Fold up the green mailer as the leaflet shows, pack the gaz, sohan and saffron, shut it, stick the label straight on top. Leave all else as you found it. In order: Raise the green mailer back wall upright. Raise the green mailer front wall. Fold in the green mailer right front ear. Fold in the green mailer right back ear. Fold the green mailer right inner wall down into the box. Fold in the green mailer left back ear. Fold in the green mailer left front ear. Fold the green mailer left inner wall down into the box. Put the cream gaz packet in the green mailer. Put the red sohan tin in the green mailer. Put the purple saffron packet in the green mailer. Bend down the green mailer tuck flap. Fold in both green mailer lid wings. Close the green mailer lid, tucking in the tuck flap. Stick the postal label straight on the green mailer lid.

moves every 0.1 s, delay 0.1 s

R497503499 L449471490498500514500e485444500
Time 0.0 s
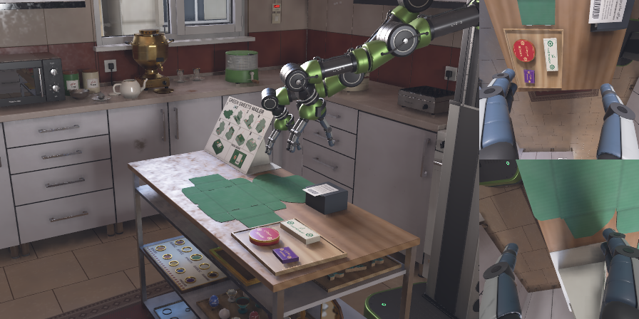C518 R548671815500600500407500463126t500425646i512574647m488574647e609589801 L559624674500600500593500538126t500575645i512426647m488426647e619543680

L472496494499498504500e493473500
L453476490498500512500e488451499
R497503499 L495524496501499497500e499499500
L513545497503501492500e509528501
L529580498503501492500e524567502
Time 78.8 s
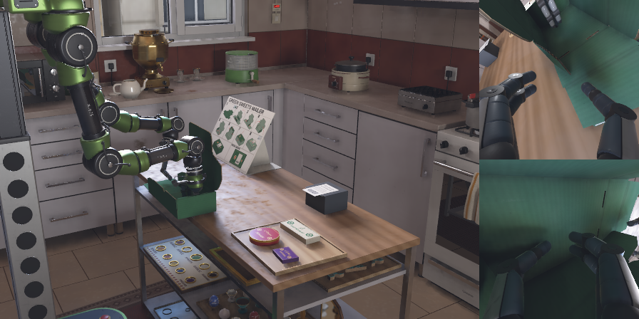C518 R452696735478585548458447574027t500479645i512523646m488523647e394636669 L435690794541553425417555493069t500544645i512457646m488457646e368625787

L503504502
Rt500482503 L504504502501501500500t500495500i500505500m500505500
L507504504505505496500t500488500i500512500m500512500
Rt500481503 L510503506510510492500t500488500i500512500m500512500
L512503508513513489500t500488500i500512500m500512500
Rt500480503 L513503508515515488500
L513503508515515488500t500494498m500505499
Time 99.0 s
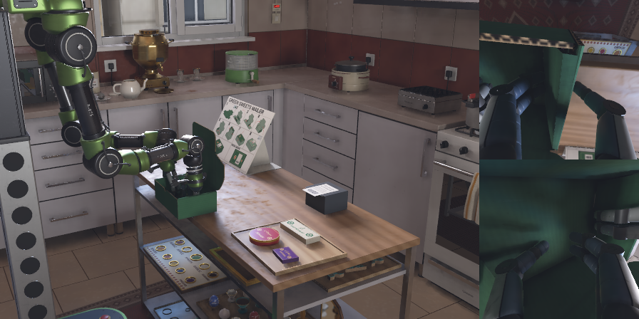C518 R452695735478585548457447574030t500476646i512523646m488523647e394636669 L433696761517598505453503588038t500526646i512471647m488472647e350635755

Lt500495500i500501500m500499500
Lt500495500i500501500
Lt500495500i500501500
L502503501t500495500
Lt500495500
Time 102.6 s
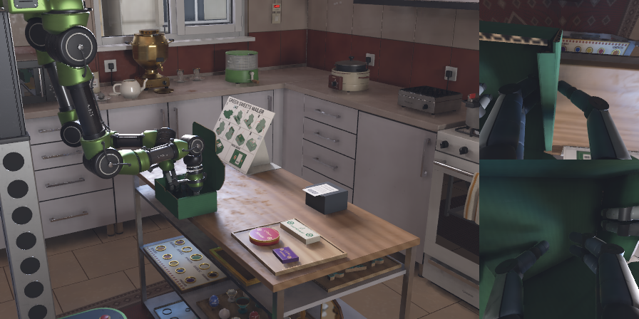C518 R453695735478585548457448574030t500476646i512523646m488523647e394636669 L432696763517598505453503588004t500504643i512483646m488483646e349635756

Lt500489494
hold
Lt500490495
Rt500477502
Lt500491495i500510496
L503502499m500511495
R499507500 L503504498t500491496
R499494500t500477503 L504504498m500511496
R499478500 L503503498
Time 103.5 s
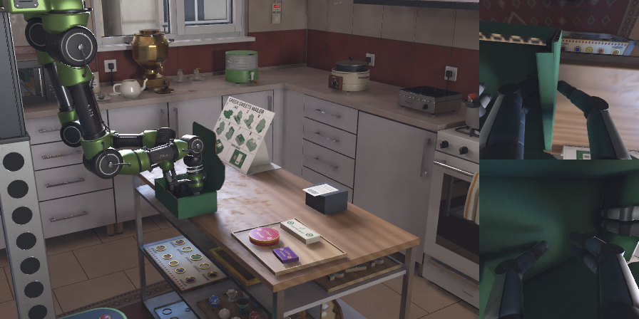C518 R452695735478585548457448574030t500476645i512523646m488523647e394636669 L432696763517598506453503588004t500504644i512482646m488483646e349635756

R499459500 Lt500489495i500511497m500512496
R500444500t500491501 L501502499
R503435499499500500500t500514499
R510437495497501499500t500520498 L502502501
R526454485492502498500t500518497 L508503504t500491495i500509496m500510496
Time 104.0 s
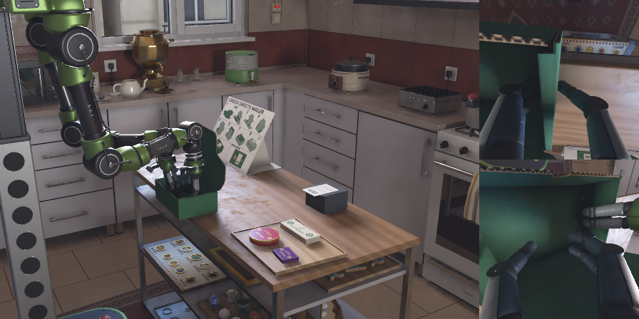C518 R452677734478585547458448574044t500462648i512523646m488523647e395636670 L432696762517598506453503588004t500504644i512483646m488483646e349635756

R542473474488503496500 L516503507t500491496i500509497
R554490466485503495500t500504499 L527503510500499500500t500492497i500508497m500509497
R560499463484504495500 L537502513t500492496
R561503461483504494500 L544502515500498500500
R557504464484504494500 L545502516t500492496
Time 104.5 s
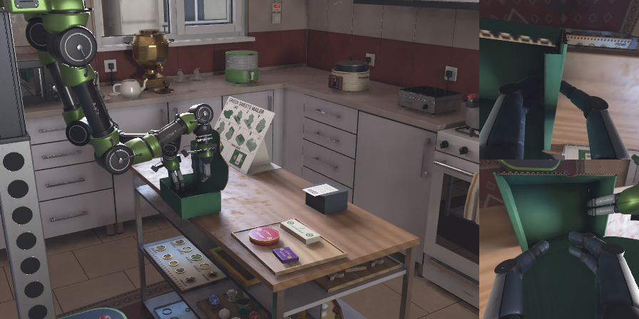C518 R469668723485593534458463583030t500476646i512523646m488523647e406633675 L440696765517598506452503588004t500504644i512483646m488483646e359633756

R541503474488502495500 L540502515
R524503486 L532501512500499500500
L521501508
hold
hold
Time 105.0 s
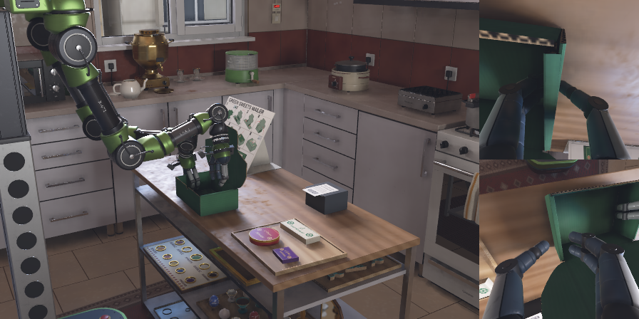C518 R482668715490597523459475588030t500476646i512523646m488523647e411631676 L453696770517598506451503587004t500504644i512483646m488483646e371628756

R501502501499501500500
hold
L502503501
hold
R501503503502499501500 Lt500495498i500505498m500507498
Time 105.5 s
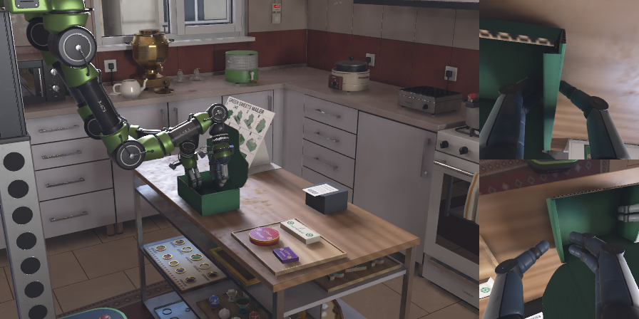C518 R482668714490597522460476588030t500476646i512523646m488523647e411631677 L454696770517598506451503587004t500504644i512483646m488483646e371628756

R499505508508498502500 L502501500t500498499i500502499m500502499
R496508513514497504500 L503501500500501500500t500501500i500499500m500499500
R494511517519497505500 L504500500500502500500t500502500i500498500m500498500
R493512518522497506500 L505499500t500503500i500497500m500497500
R493513519523497507500 L505499499500502500500t500505500i500496500m500496500
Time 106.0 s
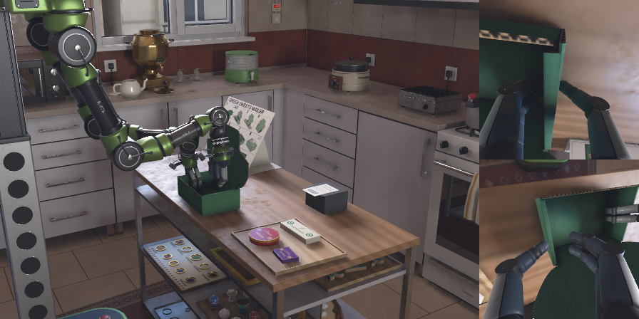C518 R480671719485591538458459581030t500476646i512523646m488523647e410632674 L454696770517598506452503588010t500507645i512480646m488480646e371628756

R494512519522497507500 L505499499499502500500t500517500i500491500m500492500
R496509514516498505500 L505500499i500494500m500495500
L504495500500502500500t500511500i500498500m500499500
L504478501t500504500i500503500m500503500
L503461500499501499500t500501501m500503500
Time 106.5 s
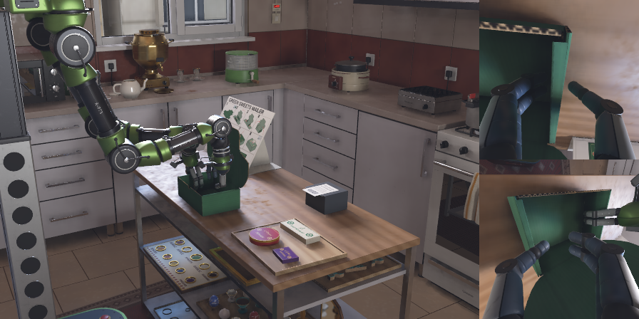C518 R478673724478581555459442570030t500476646i512523646m488523647e409632672 L455693770517598505454503589031t500523645i512475646m488475646e372628756

L503452499493501498500t500501501
L503455497485502496500
L504466494475503493500
L505478491467504490500
L506486489461505488500
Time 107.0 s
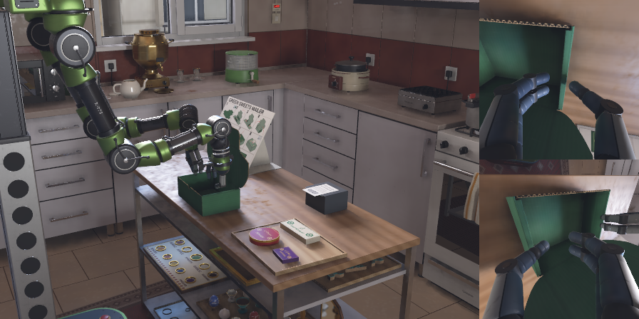C518 R477673724478581555459441570030t500476646i512523646m488523647e409632672 L456677767523596484458525587030t500524646i512477646m488477646e368629759

R502503502 L506491489461505488500
R501509501 L505500492471504490500
R501515501 L503509496
R501520501 L502517499
R502520501 L502520500
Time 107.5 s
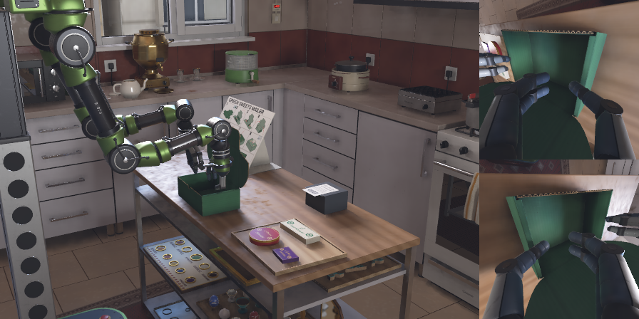C518 R477676724478581555459441570030t500476646i512523646m488523647e408632672 L458676763532581451467558574030t500524646i512477646m488477646e365631764

R502516501 L502516501499500500500
hold
Rt500496501 L501510501t500506502
Rt500494502 Lt500509502
Rt500492502 Lt500511503
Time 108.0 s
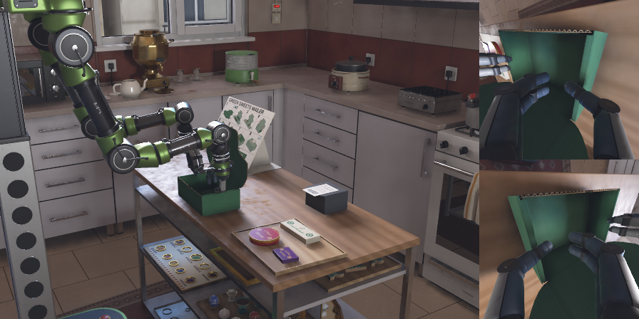C518 R478678724479581555459442570024t500481644i512523646m488523647e408632672 L458678763532581451467559574022t500517643i512477646m488477646e365631764

R501506501t500491502 L501507500t500513503
R501502501t500489503 L501504500t500514503
R501498501t500489503 L501500501t500515504
R501495501t500488503 L501496501t500516504
R502489501t500489502 L501490502t500515503
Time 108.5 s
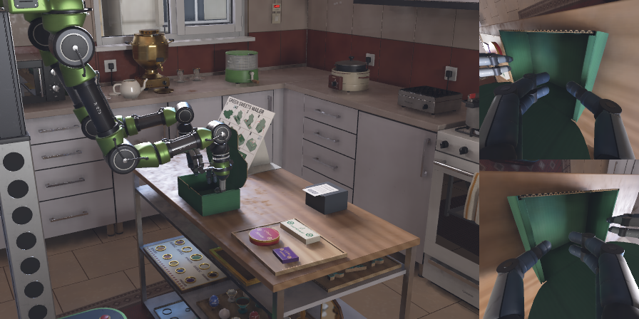C518 R477677724478581555459442570029t500477646i512523646m488523647e408633672 L458677763532581450467559574027t500522645i512477646m488477646e365631764

R502476500 L500478502t500514502
R502467500 L500469503
R501471501t500501500 L501472502t500499500
Rt500506499 Lt500492499
Rt500507499 Lt500490498
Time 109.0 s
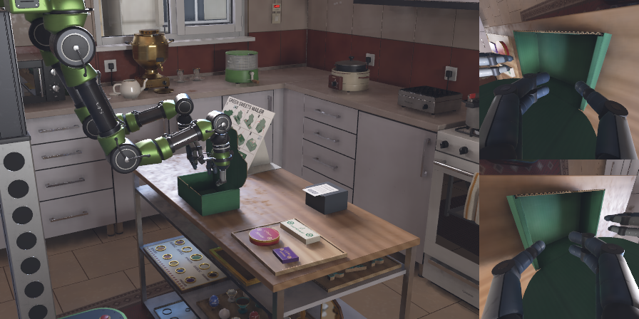C518 R478667724478581555459442570035t500471647i512523646m488523647e410632672 L458668763532581450467559574037t500531647i512477646m488477646e366630764

hold
hold
R501502501
hold
hold
L500502501
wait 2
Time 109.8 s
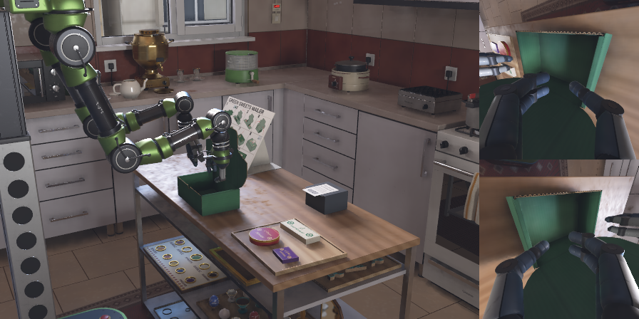C518 R477667724478581555459441570030t500476646i512523646m488523647e410632672 L458667763532581450467559574030t500525645i512477646m488477646e366630764

hold
R497501495498506500500 L487502518501500501500
R492501488496513501500 L474501535502500502500
R487500482495519501500 L461501549503499503500
R485499480494521501500 L456500554503499504500
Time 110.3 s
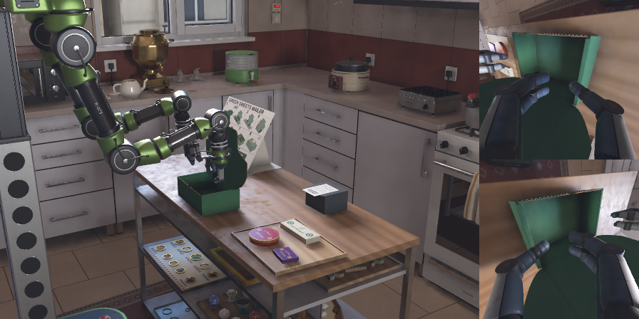C518 R476667722482582554465443574030t500476646i512523646m488523647e408633672 L453667769531582451466557574030t500525645i512477646m488477646e364631765

R484499480495521500500 L455500556504499504500
R484499480495521499500 L455501557504499504500
R485500480496521497500 L456501557504499504500
R485500479497520495500 L455501556504499504500
R484500479498520494500 L455500556504499504500
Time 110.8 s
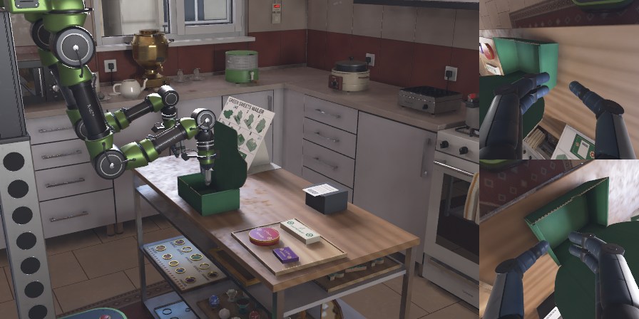C518 R469666713501586552489449585030t500476646i512523646m488523647e396636666 L433666793528585456462552577030t500525645i512477646m488477646e353634768

R484500479499520493500 L455500556504500505500
R484500479499520493500 L455500556504499505500
R485500480499519494500 L455501556504499505500
R489500486499514496500 L455501557504499504500
L455501557505499504500
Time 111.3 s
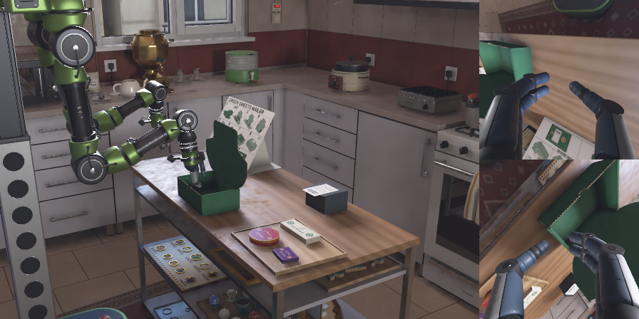C518 R463665705521585548506450586030t500476646i512523646m488523647e383637660 L415666814524589460458546578030t500525645i512477646m488477646e349634772

L455500557505499504500
L455500557505499504500
R502502500 L456500557504500504500
L457501554504500504500
L469501539
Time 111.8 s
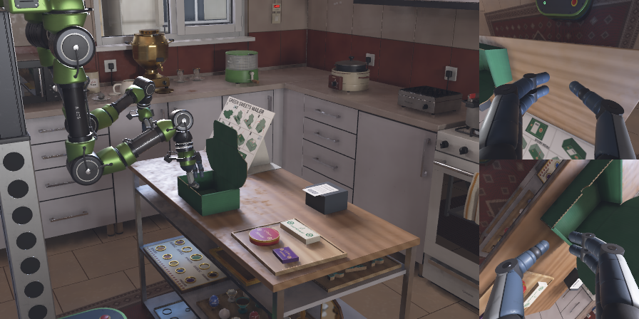C518 R463665704523585547509450586030t500476646i512523646m488523647e382637659 L397665836520592465456540580030t500525645i512477646m488477646e347633778

L482501523
hold
hold
L501502501
hold
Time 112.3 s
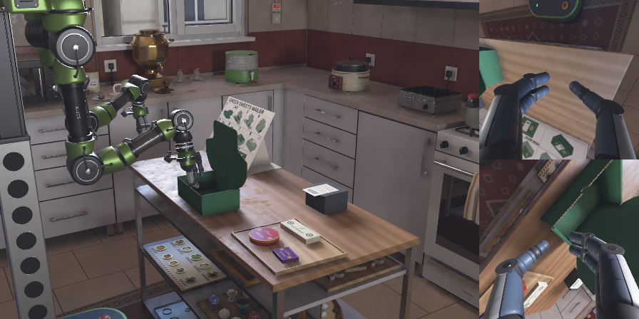C518 R463665704523585547509450586030t500476646i512523646m488523647e382637659 L393665842519593467455538581030t500525645i512477646m488477646e347633780

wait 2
B500497500
B502489501
B504477502
B505465503
B506454503
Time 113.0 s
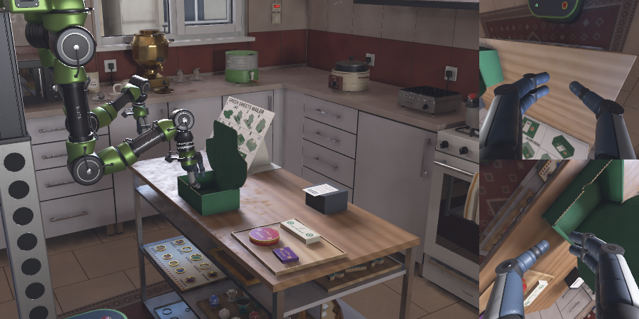C518 R466664700523585547508451587030t500476646i512523646m488523647e387637653 L395665838519592467455538581030t500525645i512477646m488477646e351633773

B508445504
B509438505
B510434505
B510433505
B510433505
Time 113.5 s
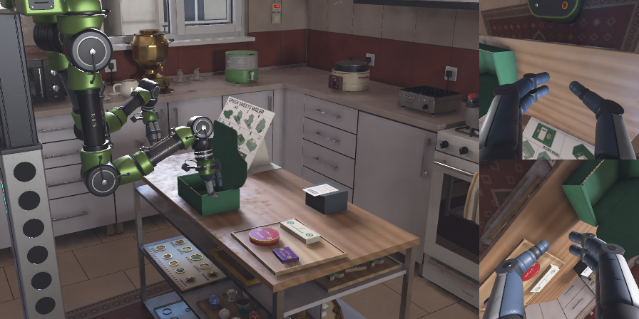C518 R484665677522585547507450586030t500476646i512523646m488523647e406637628 L411665813519593467454538580030t500525645i512477646m488477646e369633747

B510436505
B509441504
B508449504
B506458503
B504469503
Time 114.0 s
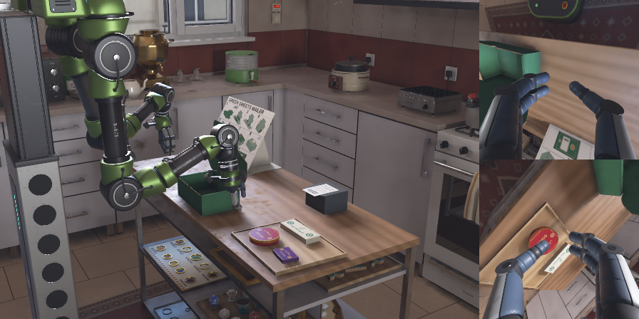C518 R503665654521585548506450586030t500476646i512523646m488523647e424637605 L428665789520593468452537580030t500525645i512477646m488477646e385633724

B502481502
hold
hold
hold
hold
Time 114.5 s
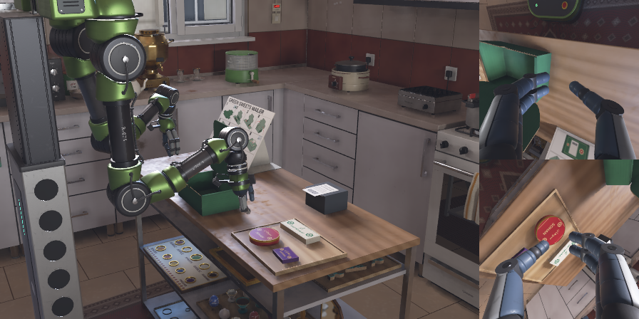C518 R507665649521585548505450587030t500476646i512523646m488523647e427637602 L431665784520593468452538579030t500525645i512477646m488477646e388633720

hold
hold
hold
hold
hold
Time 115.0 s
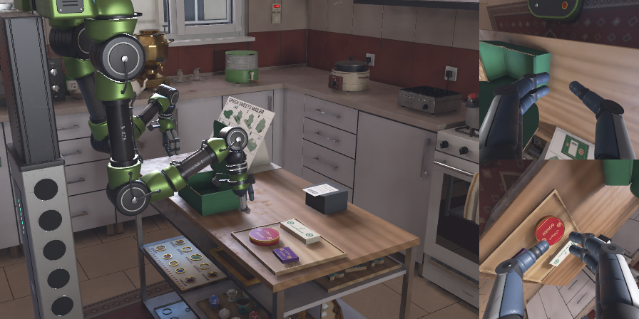C518 R507665649521585548505450587030t500476646i512523646m488523647e427637602 L431665784520593468452538579030t500525645i512477646m488477646e388633721

R521504509499498500500t500499500i500501500m500502500 L501502501
R539507515498494499500t500491500i500510500m500510500
R547508517497488498500t500482500i500518500m500518500
R541508514495482497500t500478500i500522500m500522500
R531506511494478496500m500517500
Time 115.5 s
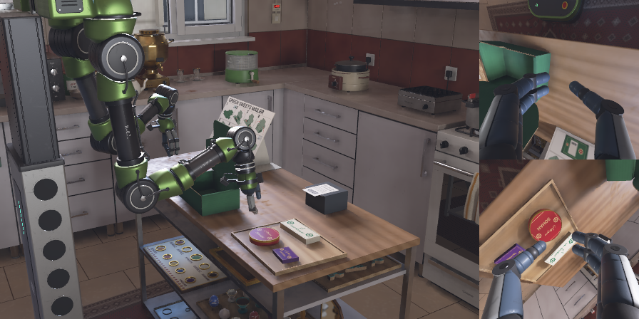C518 R514666653519586548500451587046t500468646i512531647m488531647e435637606 L431665784520593468452538579030t500525645i512477646m488477646e388633720

R524505508493476495500
R520504508493475495500i500504500
R520504507493475495500
R520505508493475495500
R520506507493475495500
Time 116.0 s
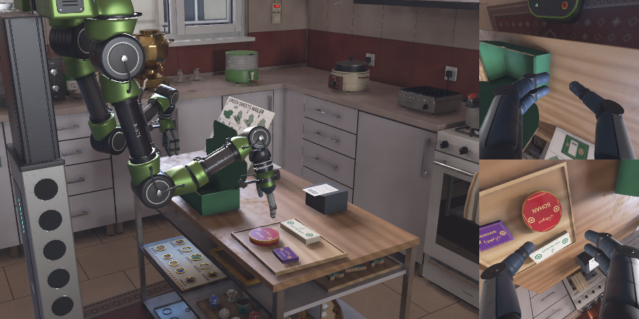C518 R525667656508589544467461586078t500452646i512547647m488547647e445635611 L431665784520593468452538579030t500525645i512477646m488477646e387633720

R519508507493476495500
R519509507493476495500
R518511507493476495500
R518511507493475495500
R518511507493475495500
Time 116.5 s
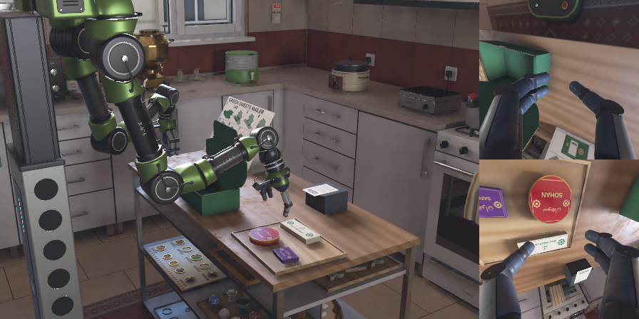C518 R531669659501592538441470575078t500452646i512547647m488547647e449634613 L431665784520593468452538579030t500525645i512477646m488477646e387633720

R518511507493475495500
R518511507493475495500
R518512507493475495500
R518511507493475495500
R518511508493475495500
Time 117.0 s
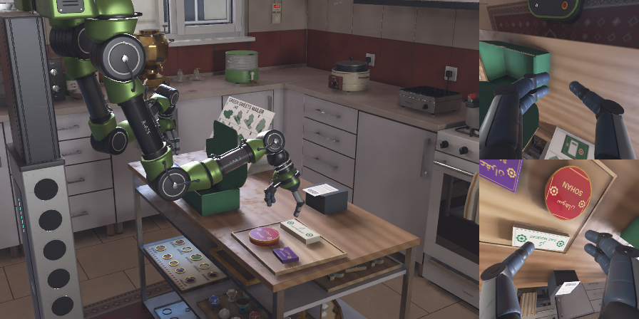C518 R537673661496596528417481553078t500452646i512547647m488547647e453632616 L431665784520593468452538579030t500525645i512477646m488477646e387633720

R518511508493476495500
R518511508493476495500
R518512507493476495500
R518512507493475495500
R518511507493475495500
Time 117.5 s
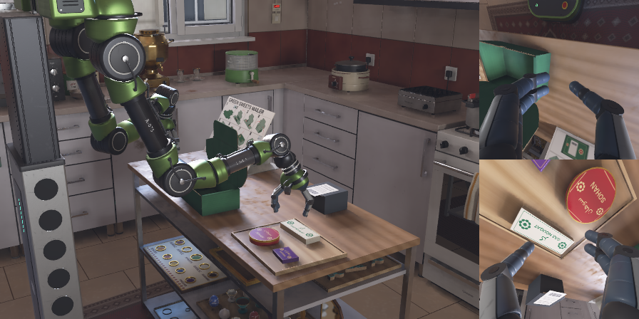C518 R544677664494599516403491521078t500452646i512547647m488547647e458630619 L431665784520593468452538579030t500525645i512477646m488477646e387633720

R518511508493475496500
R518512508493475496500
R518512508493475495500
R517512507494475495500
R517511507494477495500
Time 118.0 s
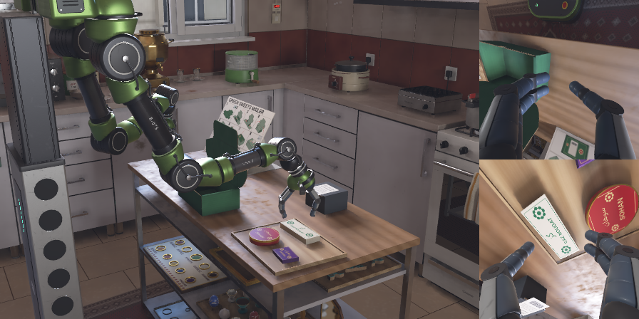C518 R549680666496600506400496491078t500452646i512547647m488547647e462628621 L431665784520593468452538579030t500525645i512477646m488477646e387633720

R513508505496483497500
R508506503497490498500
R505504502
hold
hold
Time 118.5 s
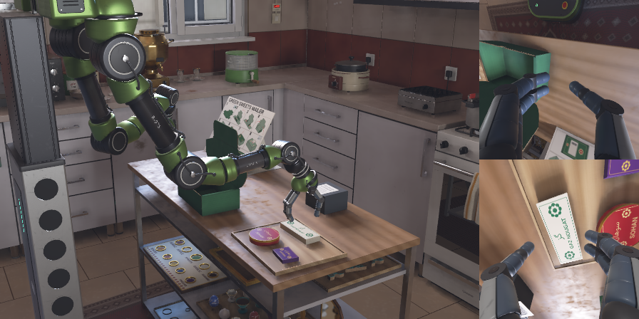C518 R553683667500600499405500470078t500452646i512547647m488547647e465627622 L431665784520593468452538579030t500525645i512477646m488477646e387633720

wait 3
R502503500
hold
hold
R495518503t500501500i500499500m500499500
R490533505t500505500i500495500m500496500
R489543505t500501500i500498500m500499500
R493543503t500506500i500495500m500495500
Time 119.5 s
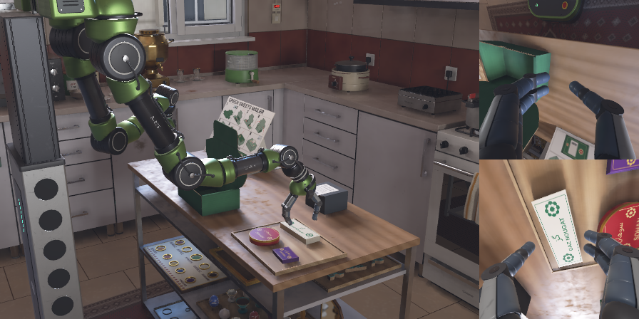C518 R551688668500600500405500470074t500454646i512545647m488545647e464627622 L431665784520593468452538579030t500525645i512477646m488477646e387633720

R498531501t500499500i500501500m500501500
Rm500501500
R502509501
R502505501
hold
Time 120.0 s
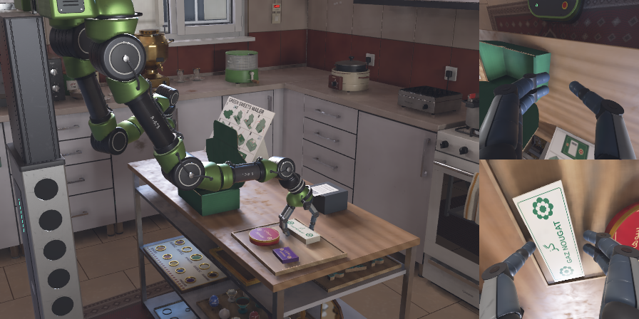C518 R550696669500600500405500470074t500454646i512545647m488545647e463628623 L431665784520593468452538579030t500525645i512477646m488477646e387633720

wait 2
Rt500503500i500496500m500496500
Rt500504500i500495500
Rm500495500
Rt500504500i500495500m500495500
Rt500504500i500495500m500495500
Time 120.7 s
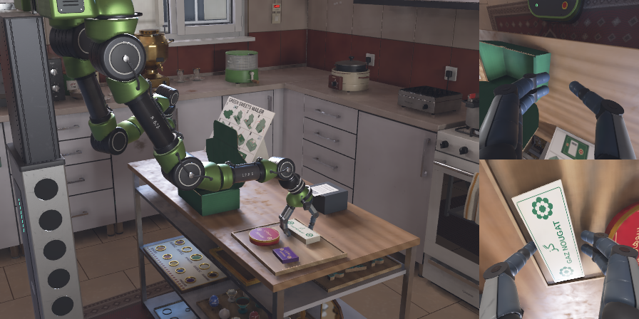C518 R550696669500600500405500470067t500458646i512541647m488541647e463628623 L431665784520593468452538579030t500525645i512477646m488477646e387633720

Rt500505500i500495500m500495500
Rt500500499i500495500m500495500
Ri500495500m500495500
Ri500495500m500500499
Ri500495500m500501500
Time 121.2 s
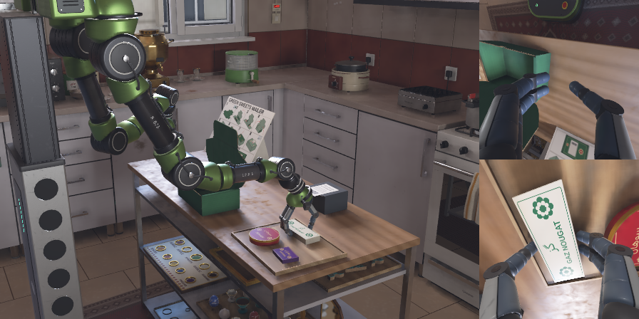C518 R550696669500600500405500470059t500459645i512533647m488536647e463628623 L431665784520593468452538579030t500525645i512477646m488477646e387633720

Ri500495500
Ri500495500
Rt500506500i500496499m500495499
Rt500513499i500492498m500490499
Rt500519497i500488497m500486498
Rt500517497i500487497m500488498
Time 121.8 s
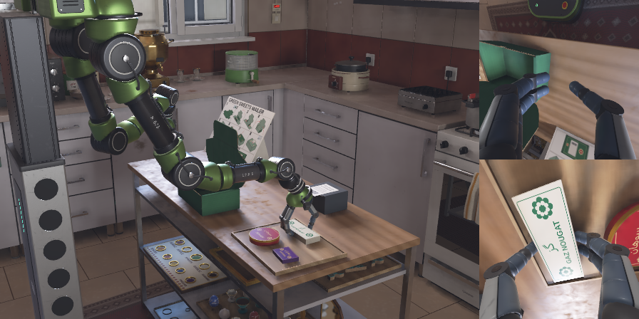C518 R550696669500600500405500470055t500461645i512530647m488535646e463628623 L431665784520593468452538579030t500525645i512477646m488477646e387633720

Rt500518497i500485497m500487498
Ri500485496
R502500500
R502489501
R502473501
R503454501500499500500
R501440501
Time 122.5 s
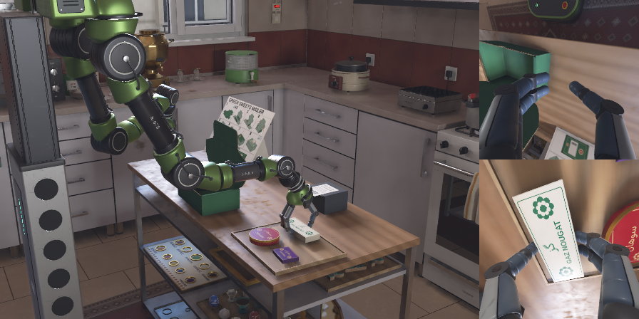C518 R550693669500600500405500470054t500462645i512530647m488535647e463628622 L431665784520593468452538579030t500525645i512477646m488477646e387633720

R496434500500498500500
R486438499500497500500
R467457498500497501500
R448477497500496501500
R433492495
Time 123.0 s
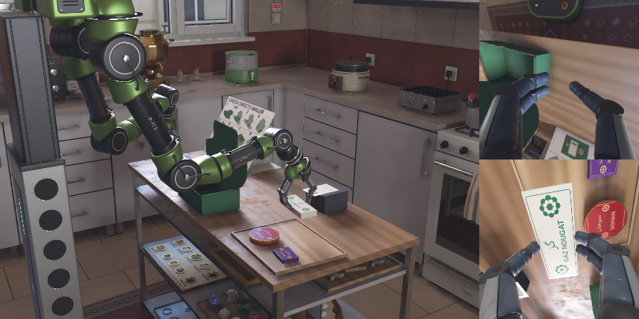C518 R546670668501600500405501467053t500462645i512531647m488533647e459629621 L431665784520593468452538579030t500525645i512477646m488477646e387633720

R426499495500497501500
R424501494500497501500
R424502494500497501500
R425503494500497501500
R426503498500497501500
